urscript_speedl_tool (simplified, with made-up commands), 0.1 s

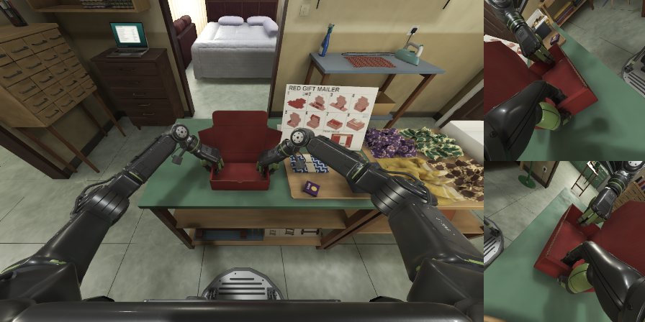R 106 559 414, 2 100 0, -100 2 6, 5, tips 14 35 123, 24 54 125, 7 55 125, -10 43 56, -22 42 51. L -123 558 428, -1 100 1, -100 -1 1, 4, tips 15 -39 123, 24 -59 125, 6 -59 125, -10 -43 56, -22 -42 51. Base. Head 0 49. Camera 1402, 0 75 66, 100 0 0

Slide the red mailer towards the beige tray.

right: speedl(in_tool([-0.001, -0.006, 0.001, 0.00, 0.00, 0.00]), a=5)
right: rq_move(254)
right: set_thumb([0.000, 0.000, 0.000])
right: set_index([0.000, 0.000, 0.000])
right: set_middle([0.000, 0.000, 0.000])
right: set_ring([0.000, 0.000, 0.000])
right: set_little([0.000, 0.000, 0.000])
left: speedl(in_tool([0.000, -0.006, -0.001, 0.00, 0.00, 0.00]), a=5)
left: rq_move(254)
left: set_thumb([0.000, 0.000, 0.000])
left: set_index([0.000, 0.000, 0.000])
left: set_middle([0.000, 0.000, 0.000])
left: set_ring([0.000, 0.000, 0.000])
left: set_little([0.000, 0.000, 0.000])
set_base([0.000, 0.000, 0.00])
set_head([0.00, 0.00])
